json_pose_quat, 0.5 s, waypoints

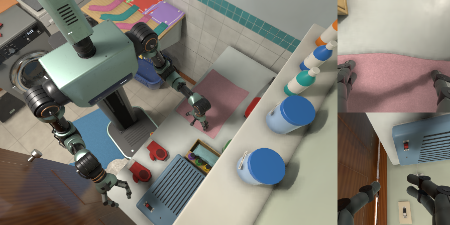R 510 -260 1094, 77 0 -64, 0 100 0, 45, tips 0 -32 145, 12 31 146, -12 30 146. L 420 316 879, 1 1 -100, -98 -18 -1, 126, tips 0 73 146, 12 -73 147, -12 -73 147. Base. Camera 611 -73 2033, -28 24 -93, 64 77 0
{"right": {"position": [0.510, -0.260, 1.094], "rotation": [0.422, 0.000, 0.907, 0.000], "gripper": 0.045, "thumb": [0.000, -0.032, 0.145], "index": [0.012, 0.031, 0.146], "middle": [-0.012, 0.030, 0.146]}, "left": {"position": [0.420, 0.316, 0.879], "rotation": [0.004, -0.769, 0.639, -0.001], "gripper": 0.126, "thumb": [0.000, 0.073, 0.146], "index": [0.012, -0.073, 0.147], "middle": [-0.012, -0.073, 0.147]}, "base": [0.000, 0.000, 0.000]}

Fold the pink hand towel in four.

{"right": {"index": [0.012, 0.031, 0.147], "middle": [-0.012, 0.031, 0.146]}, "left": {"position": [0.402, 0.312, 0.899], "rotation": [0.003, -0.769, 0.639, -0.001], "gripper": 0.114, "thumb": [0.000, 0.069, 0.145], "index": [0.012, -0.068, 0.146], "middle": [-0.012, -0.067, 0.146]}}
